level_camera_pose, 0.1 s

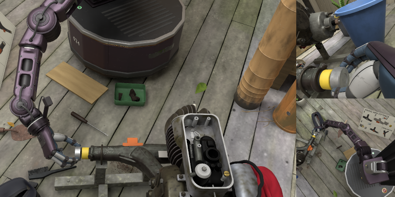R -120 827 469, 88 48 -1, -1 0 -100, 35, tips 12 14 105, 20 61 105, 5 62 105, -8 36 47, -18 35 43. Base. Camera 1041, 8 76 64, 99 -11 0
R470707367588548499499500400035t500500500i500500500m500500500r500500500l500500500 B500500500

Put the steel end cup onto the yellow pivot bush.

R471706367588548499498500400019t501521495i499491498m500488496r500499501l501499501
